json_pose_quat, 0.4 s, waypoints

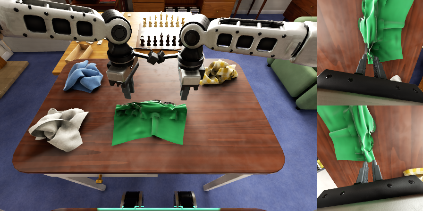R 431 -86 878, -8 0 -100, 100 0 -8, 12. L 435 100 886, -9 0 -100, -96 25 8, 20. Base. Head 0 54. Camera 113 0 1259, 58 0 -81, 0 -100 0
{"right": {"position": [0.431, -0.086, 0.878], "rotation": [0.027, -0.706, -0.707, 0.029], "gripper": 0.012}, "left": {"position": [0.435, 0.100, 0.886], "rotation": [0.034, 0.611, -0.790, -0.027], "gripper": 0.020}, "base": [0.000, 0.000, 0.000], "head": [0.000, 0.950]}

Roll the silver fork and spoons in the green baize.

{"right": {"position": [0.408, -0.087, 0.850], "rotation": [0.001, -0.706, -0.708, 0.003]}, "left": {"position": [0.423, 0.083, 0.859], "rotation": [0.006, 0.576, -0.817, 0.000]}, "head": [0.002, 0.952]}
